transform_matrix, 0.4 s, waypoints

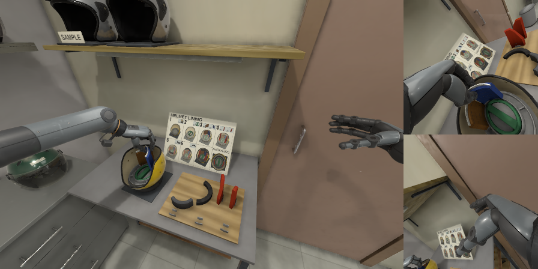R 477 -394 383, 46 86 -23, 89 -45 10, 96, tips 17 -13 122, 29 106 123, 6 107 125, -18 107 121. L 651 219 195, 14 -10 -98, -47 87 -16, 6, tips 17 -32 123, 24 -56 124, 6 -54 124, -14 -43 56. Base. Camera 139 -2 606, 83 -2 -55, -2 -100 0
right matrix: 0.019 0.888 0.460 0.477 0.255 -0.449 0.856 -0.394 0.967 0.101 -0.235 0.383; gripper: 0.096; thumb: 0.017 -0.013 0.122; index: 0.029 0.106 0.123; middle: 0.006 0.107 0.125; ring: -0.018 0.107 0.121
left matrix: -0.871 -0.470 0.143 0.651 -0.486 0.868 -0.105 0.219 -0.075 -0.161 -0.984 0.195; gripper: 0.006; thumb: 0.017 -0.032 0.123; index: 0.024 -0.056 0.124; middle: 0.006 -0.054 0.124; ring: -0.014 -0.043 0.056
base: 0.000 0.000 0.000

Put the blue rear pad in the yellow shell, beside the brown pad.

right matrix: 0.018 0.888 0.460 0.477 0.255 -0.449 0.857 -0.394 0.967 0.102 -0.234 0.383
left matrix: -0.761 -0.620 0.189 0.668 -0.643 0.760 -0.095 0.208 -0.085 -0.193 -0.977 0.185; gripper: 0.000; thumb: 0.019 -0.046 0.119; index: 0.023 -0.049 0.122; middle: 0.006 -0.048 0.121; ring: -0.013 -0.043 0.056
